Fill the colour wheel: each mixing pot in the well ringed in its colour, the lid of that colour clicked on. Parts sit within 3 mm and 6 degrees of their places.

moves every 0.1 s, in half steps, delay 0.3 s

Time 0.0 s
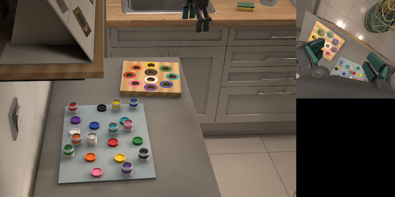C534 R548661614500600500532500405112e633547551

hold
R500504500
R500514500e500516500
R501528497e502532499
R501542497e500542500
R500550500e496542502
R500552500e494544502
R500544500e500542500
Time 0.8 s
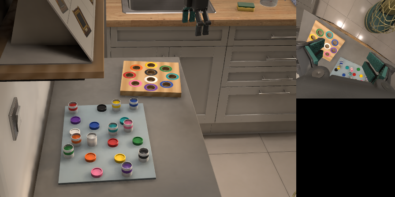C534 R548667614500600500532500405112e633553551

R502542499e500542500
R502538499e502540499
R501540497e500542500
R499540498e500542500
R500540500e500542500
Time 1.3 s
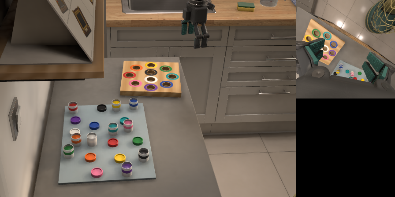C534 R548680614500600500532500405112e632564551

R500538500e502542499
R502532499e506542498
R502518499e505530496
hold
hold
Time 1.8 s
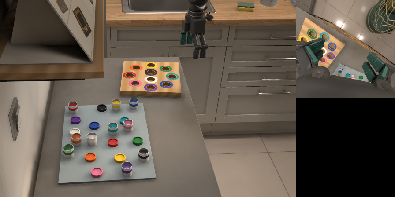C534 R548691614500600500532500405112e633576551

hold
hold
hold
R485506491e476508480
R466512482500500500460e449516457
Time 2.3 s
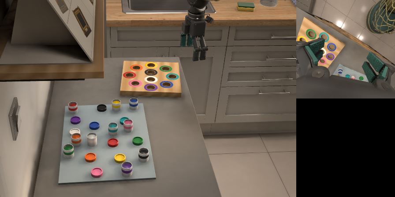C534 R548691614500600500532500405112e633577551

R444518472500500500460e421528432
R430524464500500500460e405540419
R417530459500500500460e409542439
R409536454500500500477e424536469
R406538453e432534483
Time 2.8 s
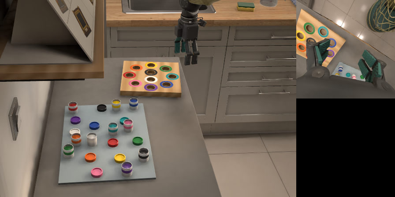C534 R537695609500600500533500405073e617583538

R406540453e434536489
R406544453e435538491
R409548456e435540491
R417550459
R428550463
